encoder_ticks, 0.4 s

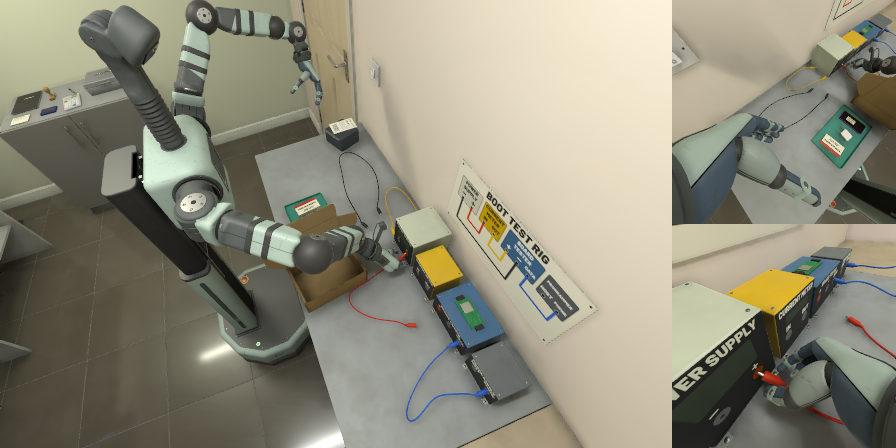R joints 87 45 50 91 28 44 47, 581 -315 51, 65 35 -68, 19 -94 -29, 13, tips 12 21 104, 13 58 105, 6 37 62, -9 34 55. L joints 150 28 0 88 -9 -66 -1, 472 250 372, -61 -42 -68, -79 23 57, 81, tips 13 10 103, 18 -89 104, 3 -89 105, -11 -90 102. Torso joints 809. Base. Camera 273 -797 1034, 13 58 -81, 93 -34 -10
3036,2564,2617,3089,2372,2548,2586,13,12,21,104,13,58,105,6,37,62,-9,34,55,3759,2361,2049,3054,1951,1299,2040,81,13,10,103,18,-89,104,3,-89,105,-11,-90,102,809,0,0,2048

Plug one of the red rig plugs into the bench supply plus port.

3009,2559,2532,3065,2138,2578,2484,14,12,22,104,13,58,105,6,37,62,-9,34,55,3758,2361,2049,3053,1951,1298,2041,81,13,10,103,18,-89,104,3,-89,105,-11,-90,102,809,0,0,2048
